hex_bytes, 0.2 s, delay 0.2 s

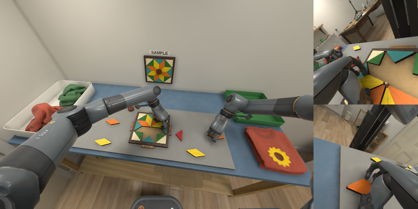R 335 609 324, 1 100 -1, -72 0 -69, 26, tips 17 18 108, 27 75 109, 6 44 75, -13 40 67. L 21 599 393, 1 100 0, -76 0 65, 19, tips 17 -21 108, 26 -70 110, 6 -44 64, -13 -42 57. Base. Camera 631, 0 73 68, 100 0 0

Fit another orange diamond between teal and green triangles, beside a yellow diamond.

800800800800800800BC18008008008008008008008008008008008007F58057FE80180280FF44800800800800800800800800800800800800800800800
